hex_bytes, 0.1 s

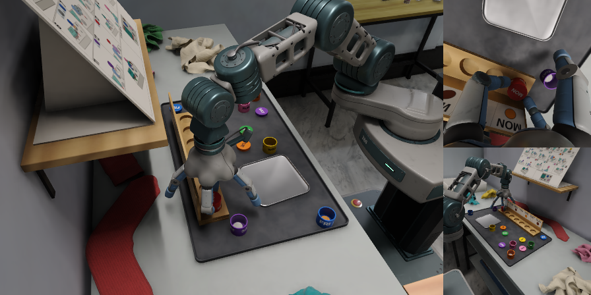R -28 592 464, 0 100 0, -13 0 -99, 43, tips 0 -31 156, 100 0 155, 0 31 157, -99 0 155. Base. Camera 650, -1 69 73, 100 1 0

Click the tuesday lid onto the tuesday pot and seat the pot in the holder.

8027F878A800800800B6B80080080081F8007EC8008008007D58007DF800800800
